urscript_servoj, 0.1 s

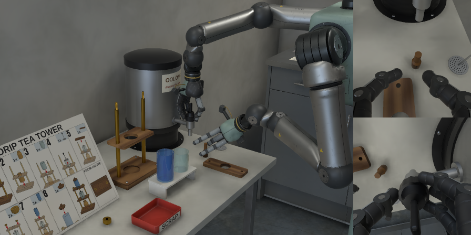R joints 92 -4 -106 61 -76 9 170, 581 47 911, 1 0 -100, 97 -24 1, 40, tips 0 -27 145, 23 17 144, 0 31 148, -23 20 145. L joints -21 7 -33 127 34 -53 71, 456 83 847, 73 -15 -66, -21 -98 0, 27, tips 0 23 145, 23 -103 129, 0 -21 147, -23 -96 135. Torso joints 762. Base. Camera -279 1543 1594, 49 -79 -37, -85 -53 1
servoj([1.6063, -0.0708, -1.8512, 1.0642, -1.3325, 0.1559, 2.9633]) # right
rq_move(174) # right
set_thumb([0.000, -0.027, 0.145]) # right
set_index([0.023, 0.017, 0.144]) # right
set_middle([0.000, 0.031, 0.148]) # right
set_ring([-0.023, 0.020, 0.145]) # right
servoj([-0.3665, 0.1228, -0.5760, 2.2196, 0.6009, -0.9231, 1.2431]) # left
rq_move(201) # left
set_thumb([0.000, 0.023, 0.145]) # left
set_index([0.023, -0.103, 0.129]) # left
set_middle([0.000, -0.021, 0.147]) # left
set_ring([-0.023, -0.096, 0.135]) # left
set_torso([0.762])
set_base([0.000, 0.000, 0.0000])

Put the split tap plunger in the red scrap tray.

servoj([1.6318, -0.0600, -1.8432, 1.0905, -1.3467, 0.1697, 2.9191]) # right
rq_move(155) # right
set_thumb([0.000, -0.033, 0.144]) # right
set_index([0.023, 0.028, 0.145]) # right
set_middle([0.000, 0.037, 0.147]) # right
set_ring([-0.023, 0.029, 0.145]) # right
servoj([-0.3670, 0.1226, -0.5768, 2.2200, 0.6023, -0.9223, 1.2418]) # left
set_middle([0.000, -0.022, 0.147]) # left
set_ring([-0.023, -0.100, 0.132]) # left
set_base([0.000, 0.000, 0.0005])
